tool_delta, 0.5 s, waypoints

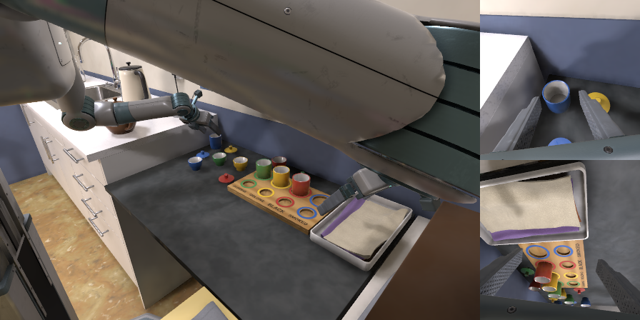R 242 418 575, -25 80 54, -91 0 -43, 128. L -150 451 1190, 32 68 66, 90 0 -43, 66. Base. Camera 1331, -2 45 89, 100 4 0

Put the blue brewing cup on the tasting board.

R501500500499500499500 L507491510501500499500 B499501500
